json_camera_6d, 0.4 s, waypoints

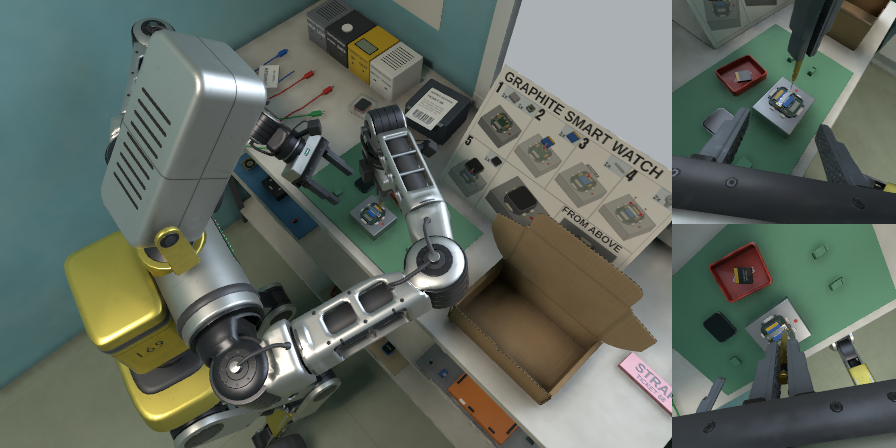R 95 -64 1060, 5 50 86, 33 81 -49, 8. L 10 -84 1105, 76 54 35, -37 81 -45, 70. Base. Camera 1017, -5 -50 -86
{"right": {"position": [0.095, -0.064, 1.060], "rotation": [0.943, -0.308, 0.127, 0.329, 0.807, -0.490], "gripper": 0.008}, "left": {"position": [0.010, -0.084, 1.105], "rotation": [0.527, -0.213, -0.823, -0.372, 0.813, -0.448], "gripper": 0.070}, "base": [0.000, 0.000, 0.000]}

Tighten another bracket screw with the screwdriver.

{"right": {"position": [0.092, -0.065, 1.061], "rotation": [0.348, -0.818, 0.458, 0.936, 0.277, -0.217], "gripper": 0.000}, "left": {"position": [0.010, -0.084, 1.106], "rotation": [0.527, -0.213, -0.823, -0.372, 0.812, -0.449], "gripper": 0.070}, "base": [0.000, 0.000, 0.000]}
